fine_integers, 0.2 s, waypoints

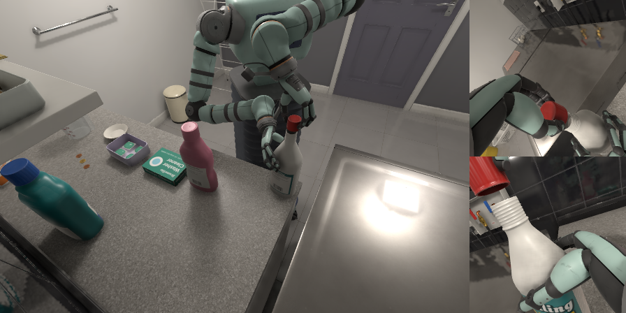R 484 -139 160, 79 49 -38, 53 -85 0, 81, tips 13 -10 103, 18 89 104, 3 89 105. L 490 -137 296, 0 1 -100, -84 -54 0, 28, tips 13 -18 104, 18 -58 105, 3 -60 105. Camera 892 -381 644, -68 14 -72, 26 96 -6
48396,-13913,16043,-22910,-6523,-15366,8060,1308,-1042,10317,1810,8853,10446,310,8936,10530,48960,-13681,29646,-27555,14984,24,2802,1279,-1849,10446,1777,-5844,10506,320,-5976,10524

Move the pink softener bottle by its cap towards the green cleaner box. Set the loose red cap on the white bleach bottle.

48401,-13880,16074,-22905,-6522,-15367,8060,1299,-1080,10369,1820,8951,10441,314,8954,10528,48964,-13810,29491,-27530,15018,-20,1331,1410,-3888,9858,1707,-4480,10120,370,-5113,10244
